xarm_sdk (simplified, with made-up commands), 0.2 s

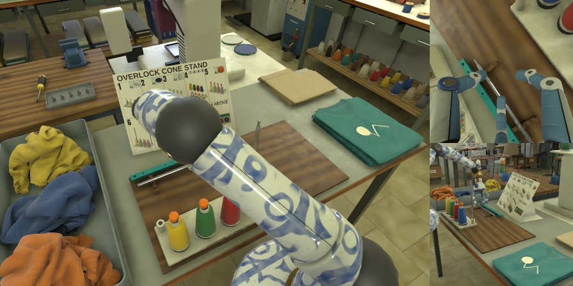R 564 61 103, -7 -42 -91, -38 85 -36, 59, tips 0 -38 146, 32 19 146, -33 19 146. Base. Camera 28 261 732, 63 -33 -70, -47 -88 -1
arm.set_servo_cartesian([564.5, 61.0, 102.8, -158.2, -12.5, -161.1])
arm.set_gripper_position(353)
arm.move_thumb(0.0, -37.8, 146.3)
arm.move_index(32.2, 18.7, 146.4)
arm.move_middle(-32.6, 18.5, 146.3)
base.move(0.0, 0.0, 0.0)

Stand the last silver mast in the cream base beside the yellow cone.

arm.set_servo_cartesian([581.4, 75.9, 94.7, -165.9, -7.5, -156.8])
arm.set_gripper_position(357)
arm.move_thumb(0.0, -37.4, 146.4)
arm.move_index(32.1, 18.8, 146.2)
arm.move_middle(-32.5, 18.6, 146.4)
